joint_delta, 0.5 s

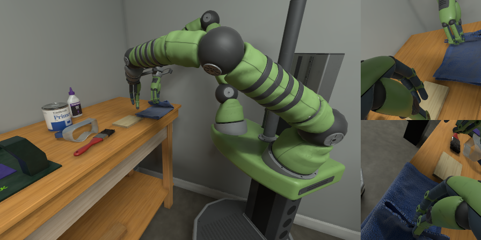R joints 25 1 -23 115 14 52 -105, 358 -552 1024, -15 -16 -98, 67 71 -22, 0, tips 15 43 145, 23 59 143, 6 58 144. L joints -18 61 47 74 -38 41 -21, 533 -315 1087, 1 -10 -100, -7 99 -10, 41, tips 15 -12 146, 23 -69 144, 6 -69 144. Torso joints 486. Camera 639 517 1324, -35 -86 -37, -93 38 1

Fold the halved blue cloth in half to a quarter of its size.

R415526569513411438704499t501511498i500495498m500495498 L500500500500500500500499i500500500m500500500
